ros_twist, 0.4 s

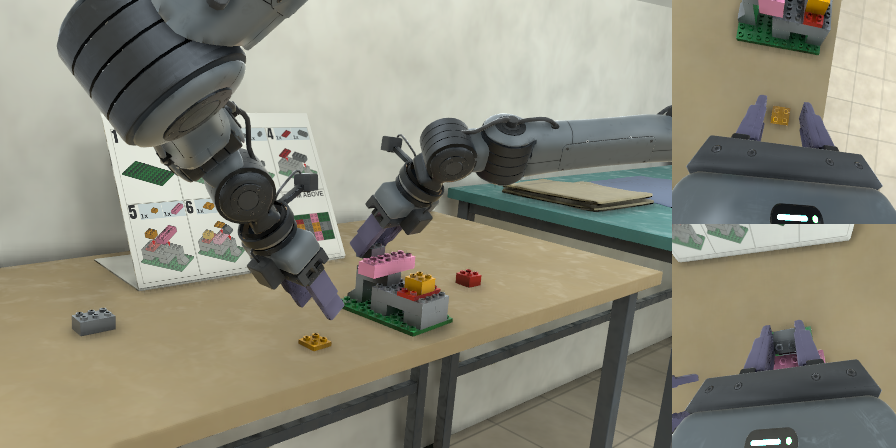R 525 -78 99, 63 6 -78, 9 -100 0, 31. L 437 93 63, 3 -62 -78, -100 -5 0, 47. Base. Camera -228 649 367, 73 -64 -23, -65 -76 6

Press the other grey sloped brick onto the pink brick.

right_twist: {linear: {x: -0.005, y: -0.001, z: -0.020}, angular: {x: 0.00, y: 0.00, z: -0.02}}
right_gripper: {position: 0.000}
left_twist: {linear: {x: 0.000, y: 0.000, z: 0.000}, angular: {x: 0.00, y: 0.00, z: 0.00}}
left_gripper: {position: 0.047}
cmd_vel: {linear: {x: 0.000, y: 0.000}, angular: {z: 0.000}}
